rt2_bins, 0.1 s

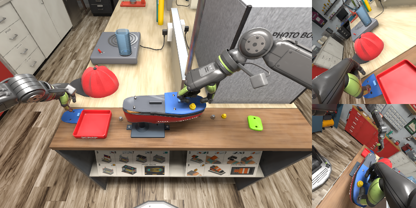R 420 -122 1017, 0 0 -100, 0 100 0, 19, tips 17 24 107, 17 70 108, 6 44 74, -10 40 66, -21 39 60. L 508 349 903, 1 3 -100, -100 -5 -1, 20, tips 15 -23 124, 15 -71 126, 6 -43 74, -10 -40 66, -21 -39 60. Base. Head 0 50. Camera 100 1 1393, 64 0 -77, 0 -100 0

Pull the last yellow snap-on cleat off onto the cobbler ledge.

0 128 128 128 128 128 128 205 128 128 128 128 128 128 128 128 128 128 128 128 128 128 128 128 127 128 128 128 128 203 128 128 128 128 128 128 128 128 128 128 128 128 128 128 128 128 128 128 128 128
